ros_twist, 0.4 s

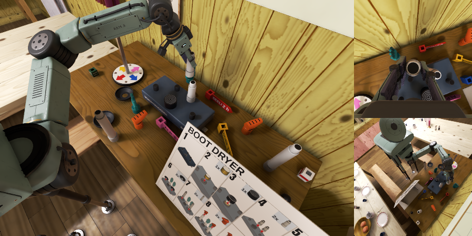R 817 60 220, 45 -17 -87, -35 -94 0, 33. Base. Camera 359 -308 647, 41 39 -82, 71 -71 2

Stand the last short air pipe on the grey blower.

twist: {linear: {x: -0.101, y: 0.054, z: -0.090}, angular: {x: 0.01, y: 0.01, z: 0.09}}
gripper: {position: 0.021}
cmd_vel: {linear: {x: 0.000, y: 0.000}, angular: {z: 0.000}}
